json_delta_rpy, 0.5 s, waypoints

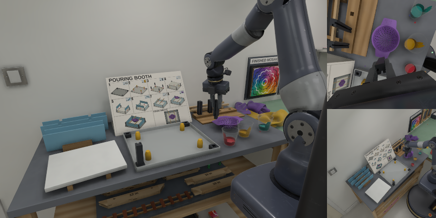R 518 -21 135, 11 -19 -98, -86 -50 0, 21. Base. Camera -234 516 443, 89 -31 -34, -35 -94 -4

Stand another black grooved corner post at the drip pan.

{"arm": {"position": {"x": -145.1, "y": 106.1, "z": -7.9}, "rotation": {"roll": 0.2, "pitch": 0.1, "yaw": -28.3}, "grip": 0.02}}
